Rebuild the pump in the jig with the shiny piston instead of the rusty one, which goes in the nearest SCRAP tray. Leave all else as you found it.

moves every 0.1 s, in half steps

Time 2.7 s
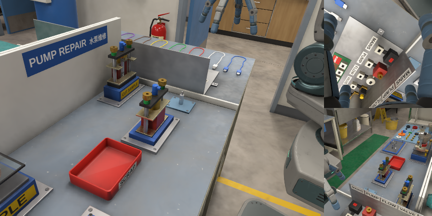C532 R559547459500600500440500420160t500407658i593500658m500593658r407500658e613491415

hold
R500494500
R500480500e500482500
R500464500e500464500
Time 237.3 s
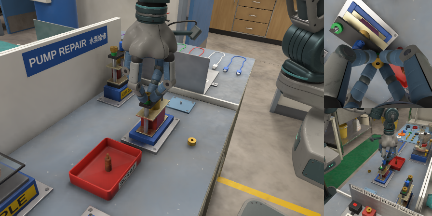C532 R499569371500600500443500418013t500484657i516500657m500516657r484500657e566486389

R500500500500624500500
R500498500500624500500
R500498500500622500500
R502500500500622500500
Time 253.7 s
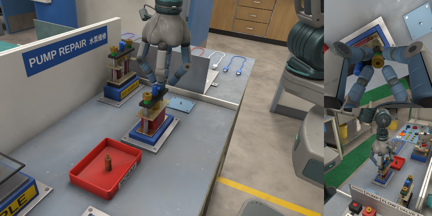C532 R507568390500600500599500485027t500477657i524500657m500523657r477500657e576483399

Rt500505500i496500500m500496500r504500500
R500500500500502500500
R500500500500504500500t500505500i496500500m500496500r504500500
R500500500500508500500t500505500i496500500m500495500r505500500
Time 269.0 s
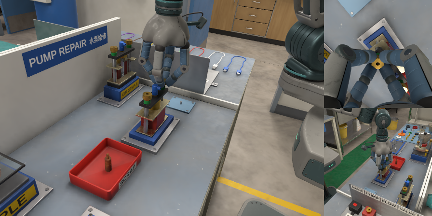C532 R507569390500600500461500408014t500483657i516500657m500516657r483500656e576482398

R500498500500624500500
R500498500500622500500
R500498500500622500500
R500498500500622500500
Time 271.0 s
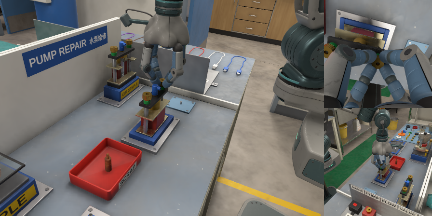C532 R507569390500600500582500558014t500483657i516500657m500516657r483500656e575479390

R500498500500496500500t500503499i496500498m500495498r504500498
R500496500500494500500t500499500i501500500m500501500r499500500
R500488500500486500500t500497500i503500500m500503500r497500500
R500482500500472500500t500496499i504500499m500504499r496500499
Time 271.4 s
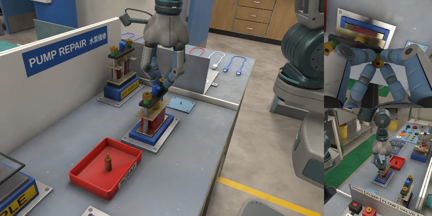C532 R507568390500600500578500562019t500481657i519500657m500519658r481500657e575479390

R502486500500436500500
R500496500500400500500t500498500i503500500m500504500r498500500
R500500500500384500500t500498501i502500501
R500500500500380500500r499500501
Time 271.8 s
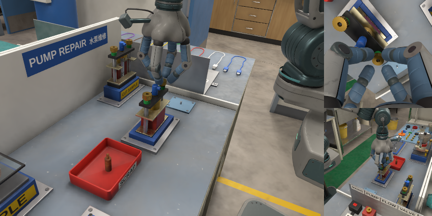C532 R507566390500600500527500596026t500478657i522500657m500523658r478500656e576479391

R502500500500380500500i501500501r499500501
R501500502500380500500
R500500500500380500500
R500500500500380500500
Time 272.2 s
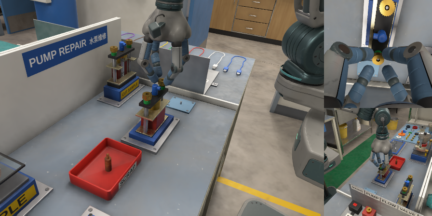C532 R507566390500600500442500582027t500477657i523500658m500523658r477500657e576479394

R500500500500380500500
R500500500500380500500
R500500500500380500500
R500500500500380500500
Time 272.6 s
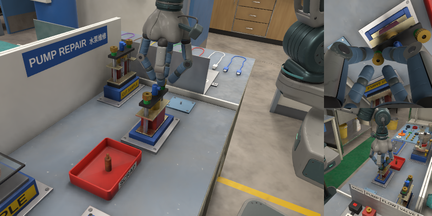C532 R507566390499600500400499508027t500477657i523500658m500523658r477500657e576480396

R500500500500380500500
R500500500500380498500
R500500500500380500500
R500500500500380500500
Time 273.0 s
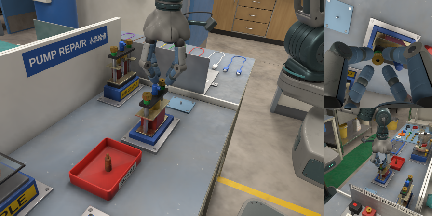C532 R507566390500600500431500428027t500477657i523500658m500524658r477500657e576481397

R500500502500380500500
R500500500500380500500
R500500500500380500500
R500498500500378500500
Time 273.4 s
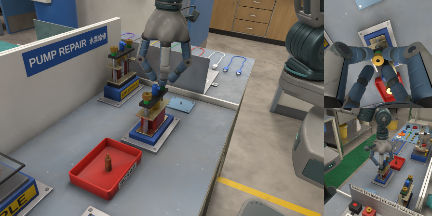C532 R507566390500600500511500401027t500477657i523500658m500524658r477500657e576482398

R500500500500380500500
R500502500500380500500
R500502500500380502500
R500506500500386502500e502510509
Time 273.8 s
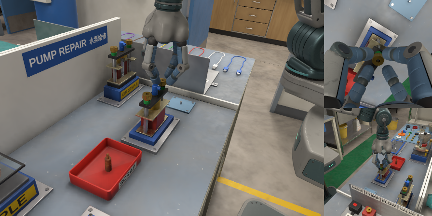C532 R507567390500600500584500446027t500477657i523500658m500524658r477500657e576482399

R502510500500418500500
R502512500500454500500
R500508500500480500500
R500504500
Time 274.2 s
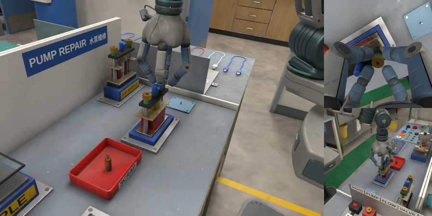C532 R507569390500600500599500485027t500477657i523500658m500524658r477500657e576484400

hold
hold
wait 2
R500502500
hold
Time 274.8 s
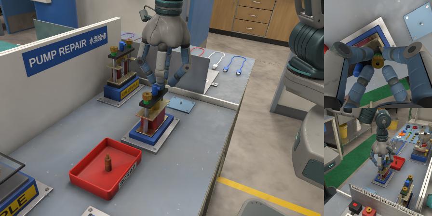C532 R507569390500600500599500485027t500477657i523500658m500524658r477500657e576484400

hold
Rr499500500
hold
Rt500505500i495500500m500495500r504500500
hold
R500500500500502500500t500505500i495500500m500494500r504500500
R500500500500504500500t500505500i495500500m500494500r505500500
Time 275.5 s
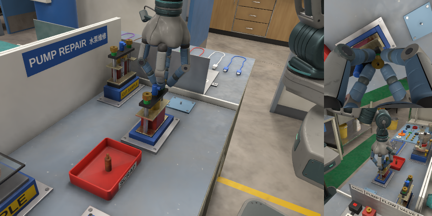C532 R507569390500600500599500484019t500481658i519500658m500519658r481500657e576484400

R500500500500506500500t500500499i497500500m500497500
R500500500500514500500t500503498i495500497m500495497r504500498
R500500500500528500500t500509495i486500492m500485492r512500493
R500500500500564500500t500515493i478500487m500478487r521500488
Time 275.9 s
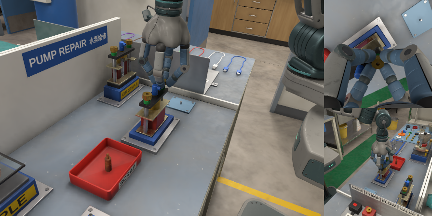C532 R507569390500600500596500473016t500482657i517500657m500517658r482500657e576484400

R500500500500600500500t500516491i476500486m500476485r523500486
R500498500500618500500t500515492m500476486r522500487
R500498500500622500500
R500498500500622500500
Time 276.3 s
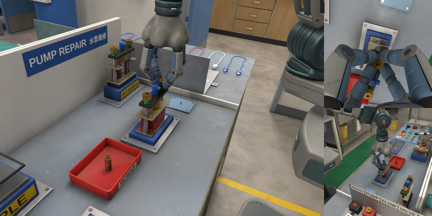C532 R507569390500600500548500412014t500484656i516500657m500517657r483500657e576483399

R500498500500622500500
R500498500500624500500
R500498500500624500500
R500498500500622500500
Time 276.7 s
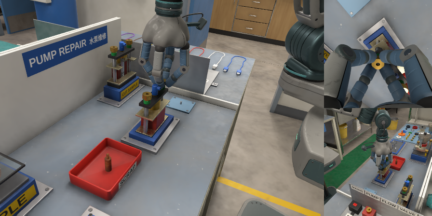C532 R507569390500600500461500408014t500484656i516500657m500517657r483500657e576482398

R500498500500622498500
R500498500500622498500e498500500
R500498500500624500500
R500498500500624500500
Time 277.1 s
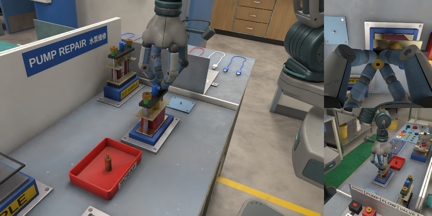C532 R507569390500600500404500473014t500484656i516500657m500517657r483500657e575481397

R500498500500622500500
R500498500500622500500
R500498500500622500500
R500498500500622500500
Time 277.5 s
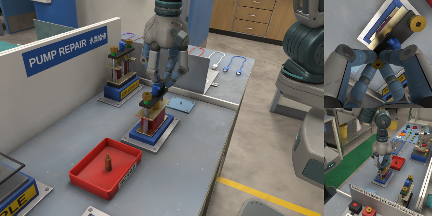C532 R507569390500600500419500558014t500484656i516500657m500517657r483500657e575480395

R500498500500624500500
R500498500500624500500
R500498500500622500500
R500498500500622500500
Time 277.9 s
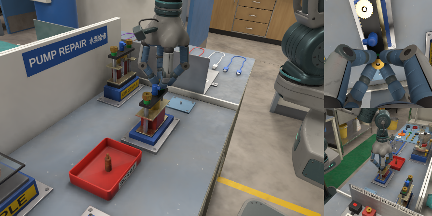C532 R507569390500600500495500600014t500484656i516500657m500517657r483500657e575479393

R500498500500622500500
R502498500500624500500e500498492
R502498500500616500500
R500498500500574500500
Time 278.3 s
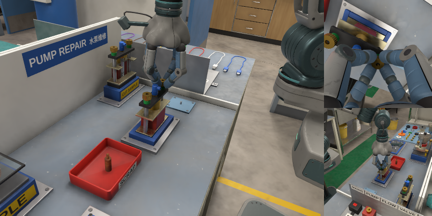C532 R507569390500600500574501568014t500484656i516500657m500516657r483500657e575479390

hold
hold
hold
Rt500507497i489500494m500488494r512500494
Rt500499500i499500500m500499500r499500500
